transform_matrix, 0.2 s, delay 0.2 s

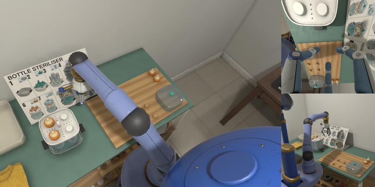R 533 158 248, 1 0 -100, 84 -54 1, 51, tips 0 -34 146, 29 17 146, -29 17 146. Base. Camera 4 348 1111, 38 -42 -82, -57 -81 14
matrix: 0.540 0.842 0.008 0.533 0.842 -0.540 -0.002 0.158 0.002 0.008 -1.000 0.248; gripper: 0.051; thumb: 0.000 -0.034 0.146; index: 0.029 0.017 0.146; middle: -0.029 0.017 0.146
base: 0.000 0.000 0.000

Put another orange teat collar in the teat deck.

matrix: 0.447 0.894 0.011 0.537 0.894 -0.447 -0.007 0.053 -0.001 0.013 -1.000 0.244
